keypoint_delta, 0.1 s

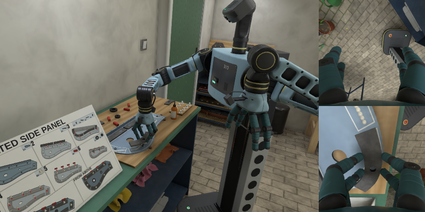R -45 561 959, 1 100 2, 89 0 -45, 31, tips 19 -22 131, 19 25 131, -19 25 131, -19 -23 131. L 270 321 590, 0 100 0, -29 0 96, 112, tips 19 66 131, 19 -66 131, -19 -66 131, -19 66 131. Base. Camera 1444, 2 38 92, 100 -5 0

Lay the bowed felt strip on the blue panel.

R501501495512500491485500505t500507498i500487496m500489497r500510497 L500500501500499500500499500 B500500500
